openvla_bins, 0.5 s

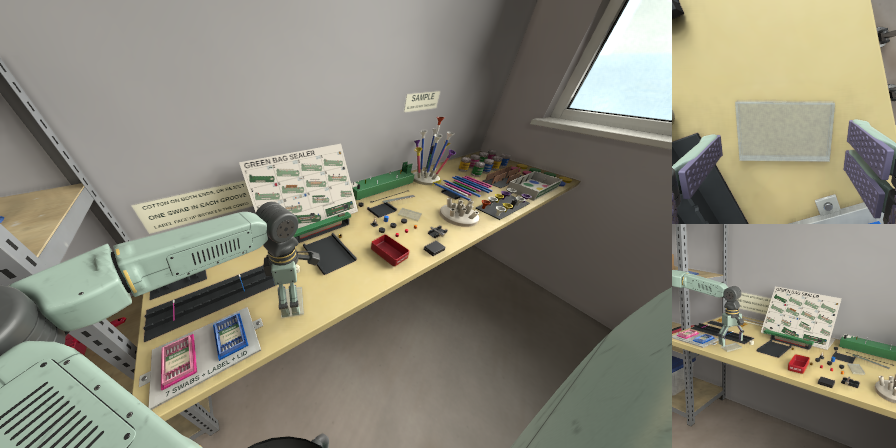R -125 192 614, 0 80 60, 18 59 -79, 100. Base. Camera 558, 0 -80 -59

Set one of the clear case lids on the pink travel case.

128 142 138 128 128 128 181 128 128 128
